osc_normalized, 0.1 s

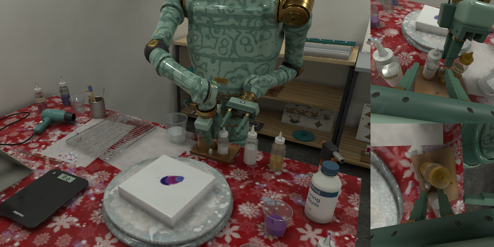R 403 67 80, -28 1 -96, -96 1 28, 22. L 344 118 104, 85 -16 -51, -18 -98 0, 54. Base. Camera 1235 415 623, -78 -42 -47, -47 88 -2

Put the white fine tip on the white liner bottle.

[0.001, -0.002, 0.001, -0.009, -0.002, 0.004, 0.60, 0.000, 0.000, 0.000, 0.000, 0.000, 0.000, 0.02, 0.000, 0.000, 0.000]
